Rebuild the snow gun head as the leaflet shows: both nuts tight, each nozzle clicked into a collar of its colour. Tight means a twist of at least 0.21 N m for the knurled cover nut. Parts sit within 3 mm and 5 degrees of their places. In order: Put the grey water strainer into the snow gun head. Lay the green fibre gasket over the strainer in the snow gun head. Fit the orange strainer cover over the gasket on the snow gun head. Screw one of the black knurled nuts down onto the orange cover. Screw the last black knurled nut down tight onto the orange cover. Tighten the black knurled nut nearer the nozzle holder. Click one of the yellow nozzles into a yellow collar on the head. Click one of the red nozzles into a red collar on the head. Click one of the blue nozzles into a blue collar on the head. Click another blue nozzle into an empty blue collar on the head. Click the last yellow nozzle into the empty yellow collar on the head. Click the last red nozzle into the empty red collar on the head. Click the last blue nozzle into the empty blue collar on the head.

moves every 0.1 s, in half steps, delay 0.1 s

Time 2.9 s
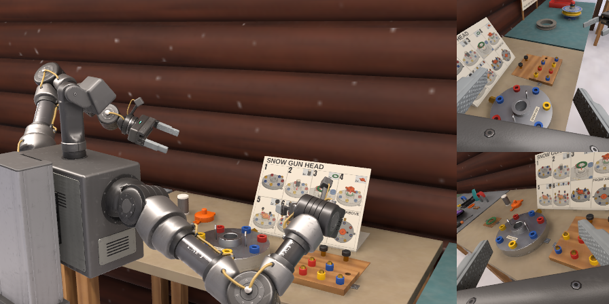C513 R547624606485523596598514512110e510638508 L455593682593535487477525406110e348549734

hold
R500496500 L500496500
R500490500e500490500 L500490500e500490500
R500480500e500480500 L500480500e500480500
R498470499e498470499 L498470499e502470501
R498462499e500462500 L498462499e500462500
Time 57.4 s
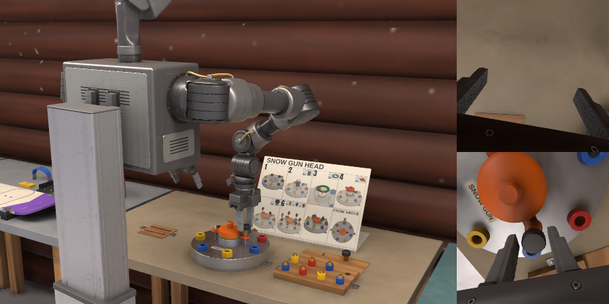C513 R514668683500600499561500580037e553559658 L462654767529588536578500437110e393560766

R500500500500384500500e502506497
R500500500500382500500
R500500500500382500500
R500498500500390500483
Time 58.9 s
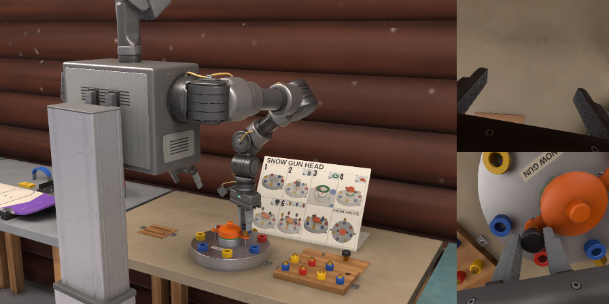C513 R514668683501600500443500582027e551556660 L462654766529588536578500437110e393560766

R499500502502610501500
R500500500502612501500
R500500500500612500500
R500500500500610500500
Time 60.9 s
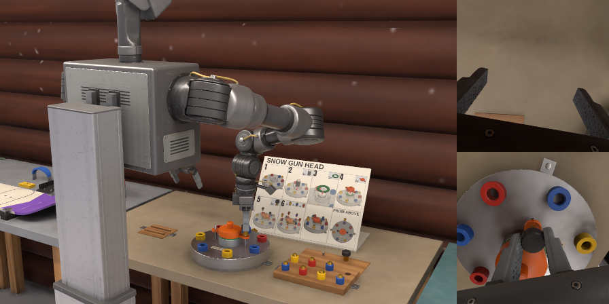C513 R514668683500600501486501401027e557574648 L462654767529588536578500437110e393560766

R496500499499610502500
R496500502499610502500e498498503
R496500502500610500500e498496503
R496500502500610500500
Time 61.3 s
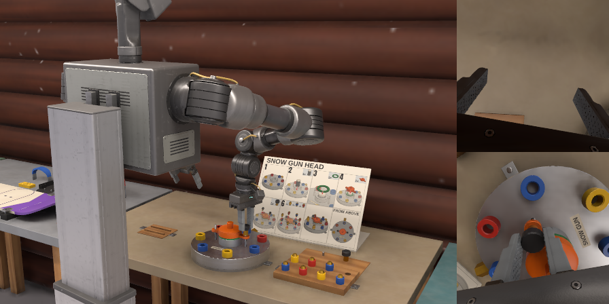C513 R514668683500600500421500439027e557574649 L462654766529588536578500437110e393560766

R496500502500610500500e500496503
R496500502502610501500e500494503
R497500500502610501500
R499500502502604501510
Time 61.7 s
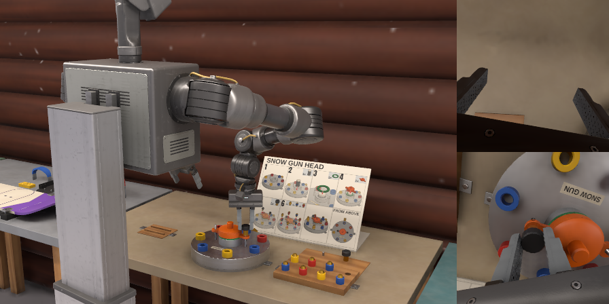C513 R514668683501600500401501513027e556574649 L462654766529588536578500437110e393560766

R499500502500564500500
R499500502500516500500
R497500500500454500500
R500500500502408501500e501478508
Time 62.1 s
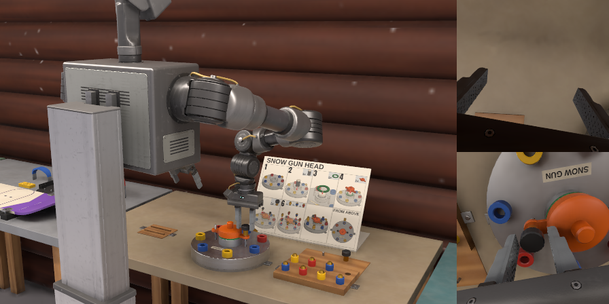C513 R514668683501600500410501544037e556577648 L462654767529588536578500437110e393560766

R500500500502388501500
R500500500500384500500
R498500499500382500500
R498500499500384500500e498474513
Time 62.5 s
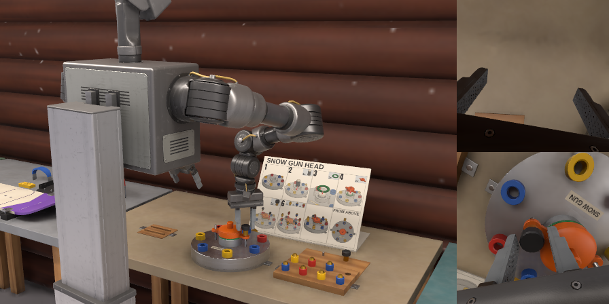C513 R514669684500600501405500468037e556572650 L462654767529588536578500437110e393560766

R500500500500382500500
R502498501500382500500
R501498498500384500500e494472515
R500500500500384500500
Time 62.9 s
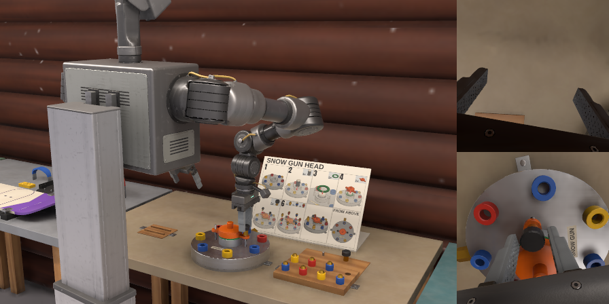C513 R514668684500600500460500409037e556568652 L462654767529588536578500437110e393560766

R500500500500382500500
R500500500500382500500
R500498500500384500500e491470516
R498500499500382500500e491482513
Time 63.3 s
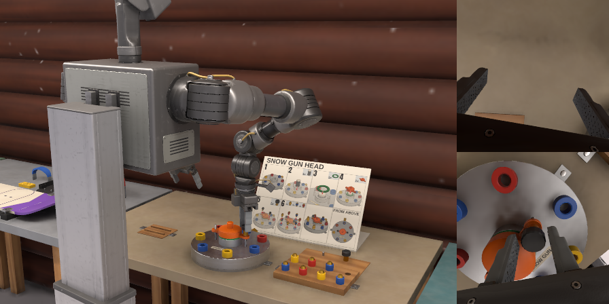C513 R514669684500600500540500408037e554562655 L462654767529588536578500437110e393560766

R500500500500382500500e497492505
R501500498500384500500
R501500498500384500500e500500500
R500500500500382500500e500502500
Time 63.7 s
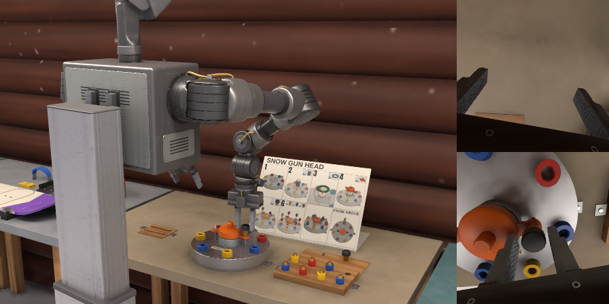C513 R514668683500600499595500468037e553559657 L462654767529588536578500437110e393560766

R500500500500382500500e502506497
R500498500500382500500e500500500
R498500499500384500500e502506497
R500500500500382500500
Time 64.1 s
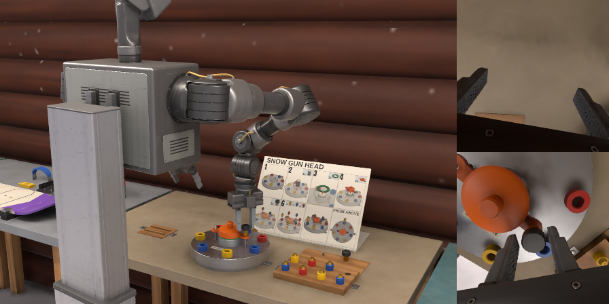C513 R514668684500600499588500548037e553560657 L462654767529588536578500437110e393560766

R500500500500382500500e500500500
R500498500500382500500
R500500497500382500500e503506495
R500500500500382500500
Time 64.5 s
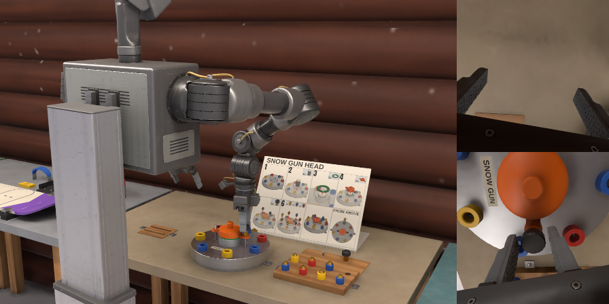C513 R514668683501600500524500597037e553560658 L462654767529588536578500437110e393560766

R500500500499384502500
R502500501500390500483
R500500500500426500500
R498500499500466500500
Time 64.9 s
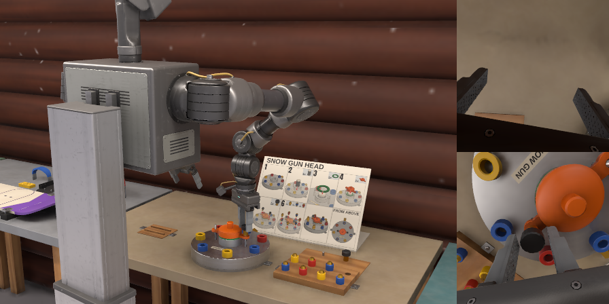C513 R514669684500600500448500585037e552558659 L462654767529588536578500437110e393560766

hold
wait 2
R499500502500500500491
hold
hold
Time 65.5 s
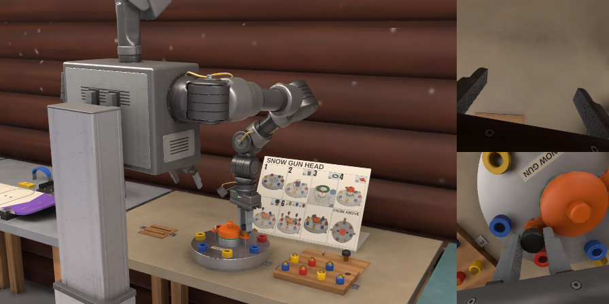C513 R514669683501600500441500581027e551557659 L462654767529588536578500437110e393560766

hold
R499500502500544500500
R499500502500588500500
R499500502500610500500
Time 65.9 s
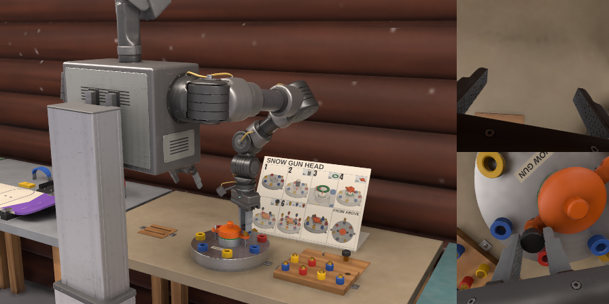C513 R514669683501600500457500591027e552557659 L462654767529588536578500437110e393560766

R500500500500612500500
R500500500500612500500
R498500499500612500500
R498500499500610500500
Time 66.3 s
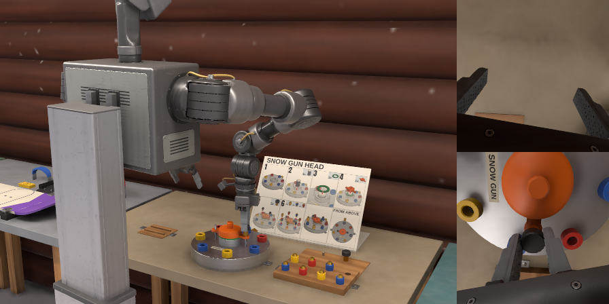C513 R514669683500600499534500594027e554563656 L462654767529588536578500437110e393560766

R498500499500610500500
R498500499500610500500
R498500499500612500500e505518489
R498500499500610500500
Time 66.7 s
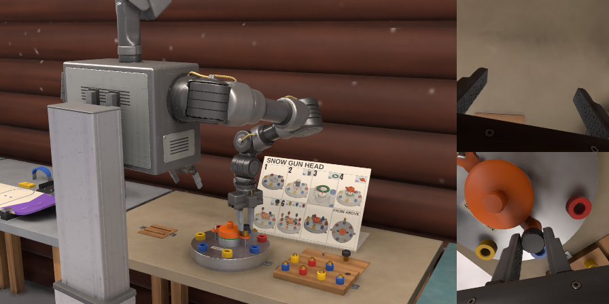C513 R514669684500600499591500542027e555568653 L462654767529588536578500437110e393560766

R498500499500608500500
R498500499500610500500
R497500498500610500500
R497500498500610500500
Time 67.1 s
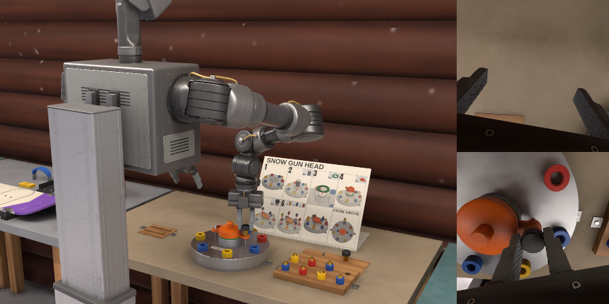C513 R514669684500600499594500467027e556572650 L462654767529588536578500437110e393560766

R496500499500610500500e501500498
R496500499500612500500
R496500499500610500500e500500500
R496500499500610500500e500494503
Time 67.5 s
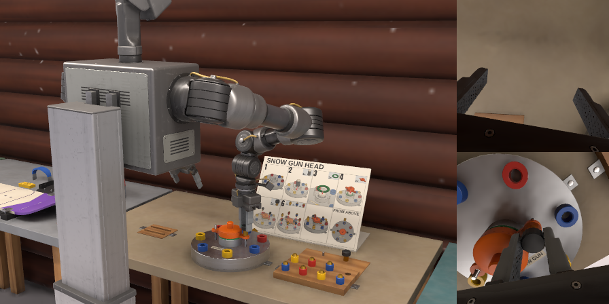C513 R514669684500600500543500410027e557574649 L462654767529588536578500437110e393560766

R496500499500610500500
R496500499500610500500e500506497
R496500499500610500500e499500502
R497500500500610500500
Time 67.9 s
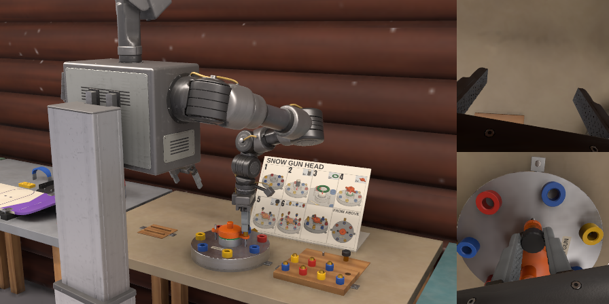C513 R514669683500600500468500405027e557575648 L462654767529588536578500437110e393560766

R497500500500610500500e498500503
R497500500500610500500e499494504
R496500502500610500500
R496500502500610500500e498498503
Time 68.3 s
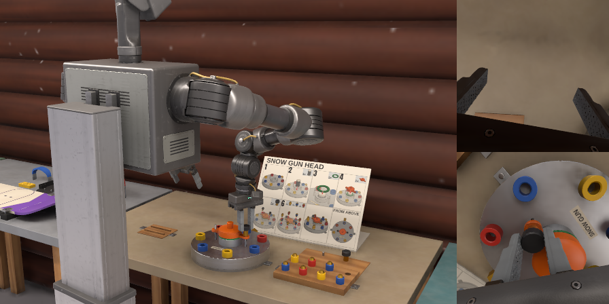C513 R514669683500600500410500456027e556574649 L462654766529588536578500437110e393560766

R497500500502610501500e499496502
R497500500502610501500
R497500500500604500510
R499500502500566500500
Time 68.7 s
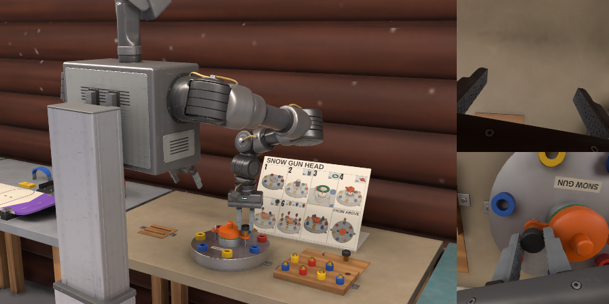C513 R514669683500600500405500531027e556575648 L462654767529588536578500437110e393560766

R499500502500514500500
R500500500500454500500
R498500499500410500500e503476510
R500498500502388501500
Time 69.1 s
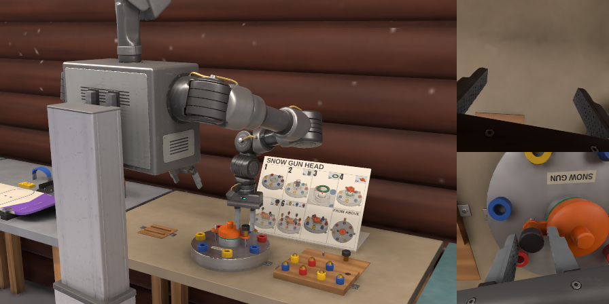C513 R514669684500600500404500529037e556577648 L462654767529588536578500437110e393560766

R500498500502384501500
R500500500500382500500
R498500499500382500500e497472515
R500500500500382500500
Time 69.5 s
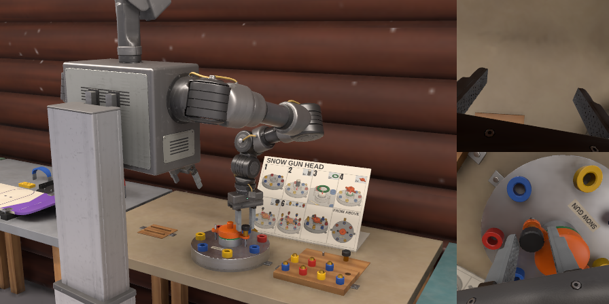C513 R514669684500600500414500449037e556572650 L462654767529588536578500437110e393560766

R500498500500384500500
R500500500500382500500
R500498500500382500500e494472515
R501500498500382500500
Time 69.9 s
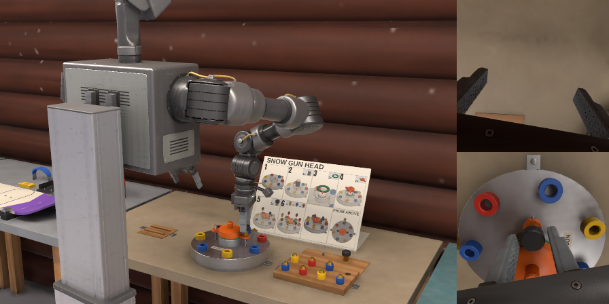C513 R514669684499600500480500402037e555567653 L462654767529588536578500437110e393560766

R500500500500384500500
R500500500500384500500e491472516
R500498500500384500500e492484511
R500498500500382500500
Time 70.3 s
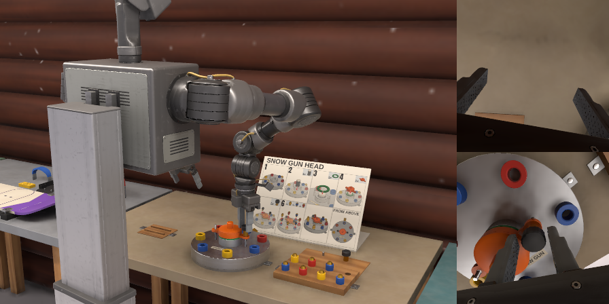C513 R514669684500600499558500419037e553561656 L462654767529588536578500437110e393560766

R501500498500382500500e499498502
R501500498502384501500e501502498
R500502497500384500500e501504498
R500500500500384500500e501502498
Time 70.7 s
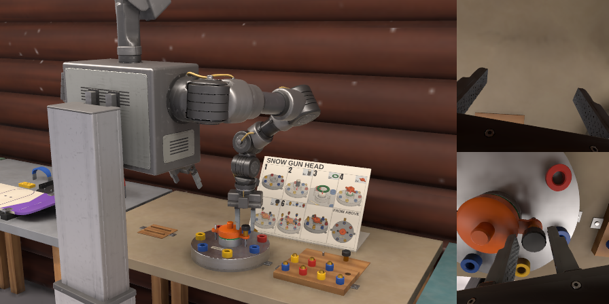C513 R514669683500600500599500488037e553560657 L462654767529588536578500437110e393560766

R500500500500384500500
R500500500500382500500e500500500
R500500500500382500500
R500500500500384500500e502506497
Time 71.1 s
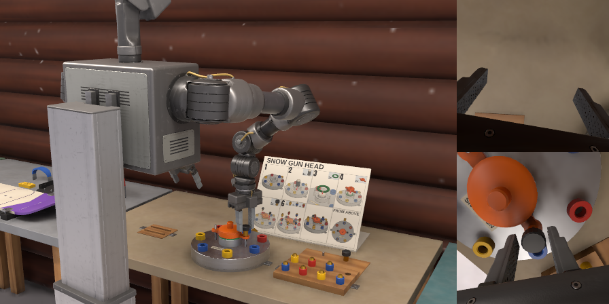C513 R513669683500600500576500565037e553560658 L462654767529588536578500437110e393560766

R500498500500384500500
R498500499499384502500e501502498
R500498500500382500500e500498500
R500500500500382500500
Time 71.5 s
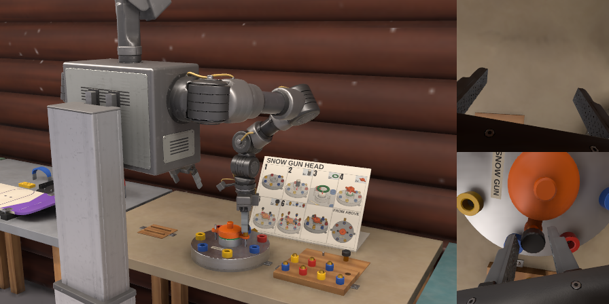C513 R514669683500600500503500600037e553560658 L462654767529588536578500437110e393560766

R500500500500390500483
R500500500500426500500
R500500500500466500500
hold
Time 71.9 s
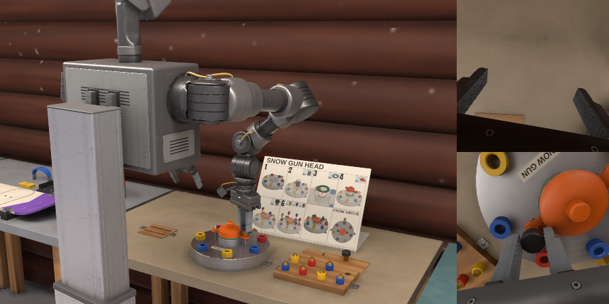C513 R514669683501600500443500582028e552558659 L462654767529588536578500437110e393560766

hold
hold
R499500502500500500490
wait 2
R499500502500544500500
R499500502500588500500
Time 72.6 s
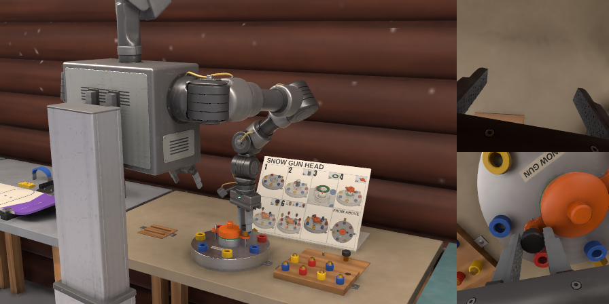C513 R514669683501600500441500581027e551557659 L462654766529588536578500437110e393560766

R499500502500612500500
R500500500500612500500
R500500500500612500500
R500500500500612500500
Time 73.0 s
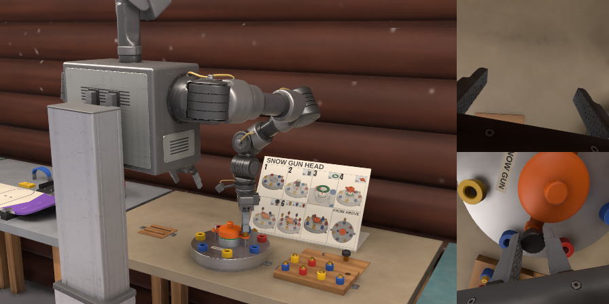C513 R514669683501600500505500600027e553562656 L462654767529588536578500437110e393560766

R500500500500610500500e505520489
R498500499500608500500
R498500499500610500500
R498500499500612500500
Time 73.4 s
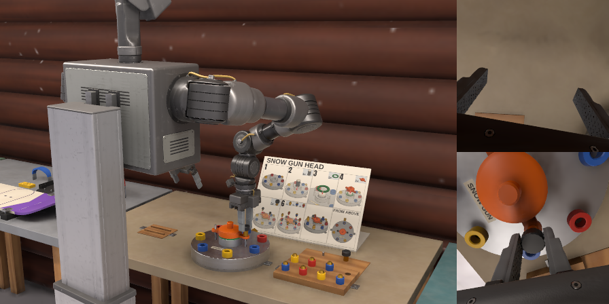C513 R514669684500600499574500568027e555567654 L462654767529588536578500437110e393560766

R498500499500612500500
R498500499500610500500
R497500498500608500500
R497500498500610500500e503518490
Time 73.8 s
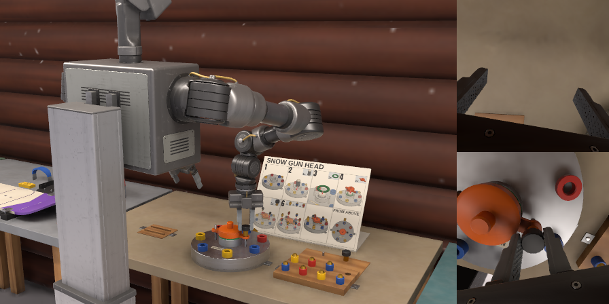C513 R514669684500600499600500496027e556572650 L462654767529588536578500437110e393560766

R497500498500610500500
R497500498500612500500e500500500
R497500498500610500500
R496500499500610500500e497504500
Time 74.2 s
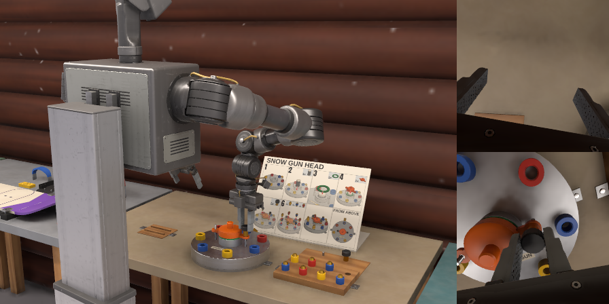C513 R514669684499600500568500427027e557575649 L462654767529588536578500437110e393560766

R496500499500610500500e498498503
R496500499500610500500
R496500499500612500500e498498503
R496500499500612500500e497498505
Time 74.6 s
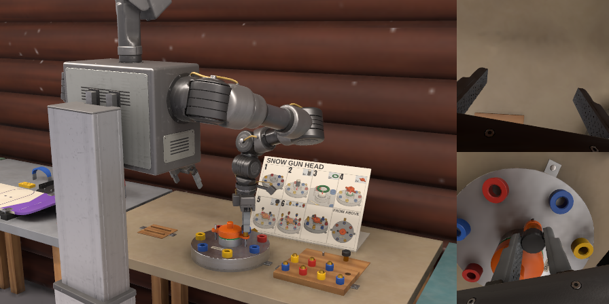C513 R514669683500600500497500400027e557575648 L462654766529588536578500437110e393560766

R494500501500608500500
R494500501500610500500e498500503
R496500502500610500500e497498505
R496500502500610500500e499500502
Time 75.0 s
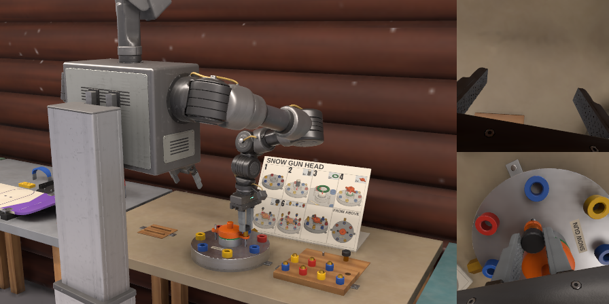C513 R514669683500600500427500432027e556575648 L462654766529588536578500437110e393560766

R496500502502612501500e500494503
R496500502502610501500
R498500503500612500500
R498500503500602500500
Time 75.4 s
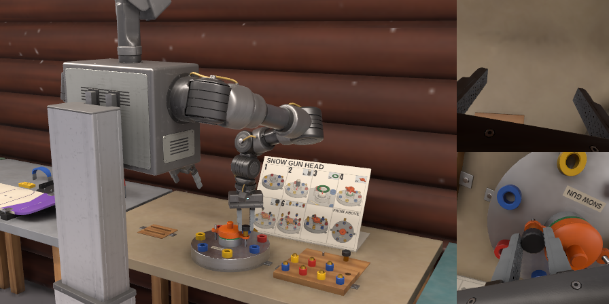C513 R514669683500600500400500503027e556575649 L462654766529588536578500437110e393560766

R498500503502568501500
Re500500500
hold
R499500502502500501500
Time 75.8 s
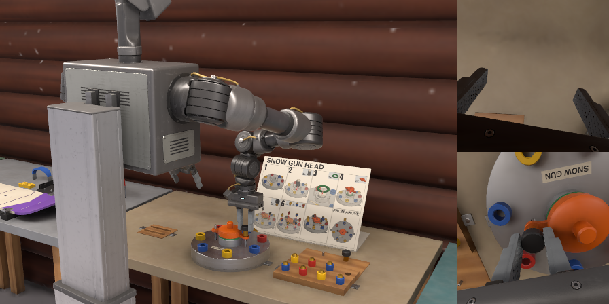C513 R514669683500600500413500550027e556578648 L462654766529588536578500437110e393560766

hold
R500500500500500500500
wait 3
R500500500500500500515
hold
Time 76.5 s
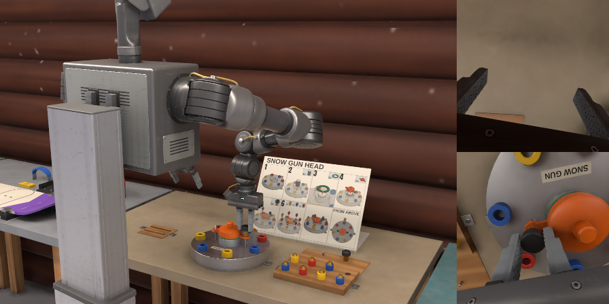C513 R514669683500600500413500550027e556577648 L462654767529588536578500437110e393560766

hold
hold
R500492500500498500500
R499470502500496500500e506466509
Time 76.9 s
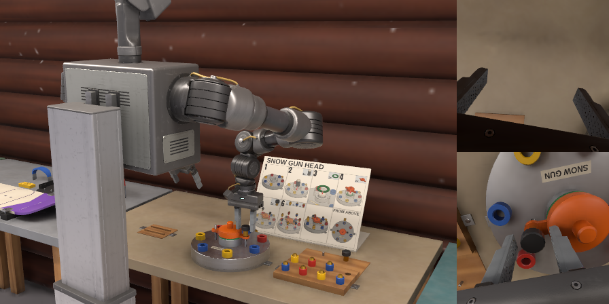C513 R514669683500600500413500550042e556577648 L462654767529588536578500437110e393560766

R510452500503482500500e513442509
R536448498501452498500e527436492
R563460493500426500500e537446472
R585484491499416502500e543456457
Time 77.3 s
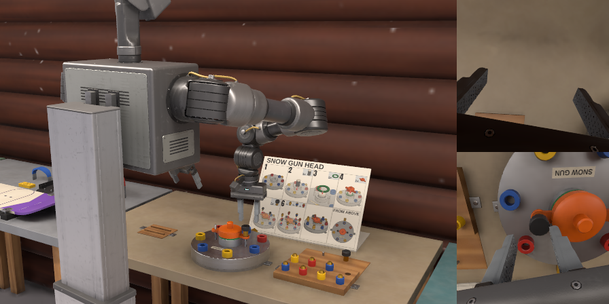C513 R518660683501600501404501529042e559568648 L462654767529588536578500437110e393560766

R596504489499414502500
R596516489500412500500
R592520491500412500503
R589522492500412500500
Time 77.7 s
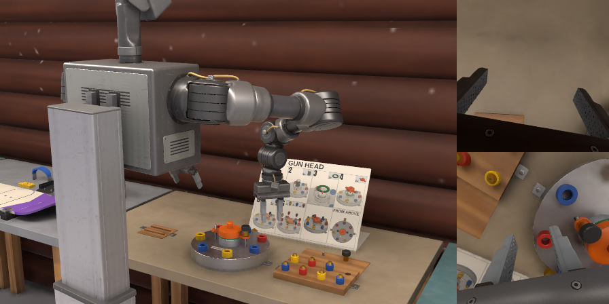C513 R537661681500600500405500469042e567561639 L462654766529588536578500437110e393560766

R592520491501412498500e517486473
R595522491501410498500e512482484
R595522491501410498500e509490487
R592522491500412500500e508506481
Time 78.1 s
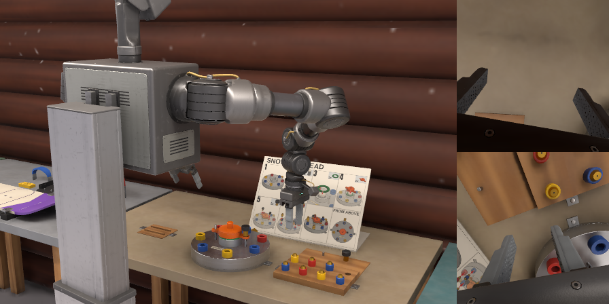C513 R556666680500600500442500419045e571559634 L462654767529588536578500437110e393560766

R593520490500412500500
R592520491501412498500e503514492
R592522491501412498503e498516499
R592524491500412500500e493526503
